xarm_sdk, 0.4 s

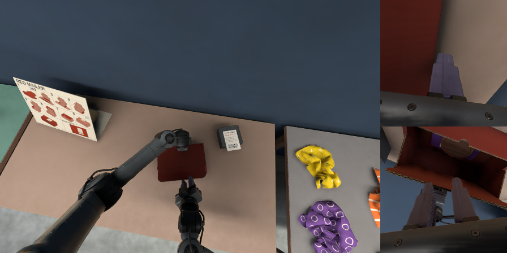R 264 10 203, 67 5 -74, -44 83 -34, 26. L 477 41 80, 21 2 -98, 97 8 21, 0. Base. Head 0 69. Camera 216 0 995, 36 0 -93, 0 -100 0
right.set_servo_cartesian([264.4, 10.1, 203.3, -155.3, 35.2, -137.2])
right.set_gripper_position(234)
left.set_servo_cartesian([476.5, 40.9, 79.9, 167.7, -0.3, 94.5])
left.set_gripper_position(0)
base.move(0.0, 0.0, 0.0)
head.move(0.0, 68.8)

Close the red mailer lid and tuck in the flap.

right.set_servo_cartesian([256.0, 9.6, 190.3, -152.9, 37.4, -135.6])
right.set_gripper_position(233)
left.set_servo_cartesian([467.0, 38.0, 75.9, 167.5, -0.3, 94.7])
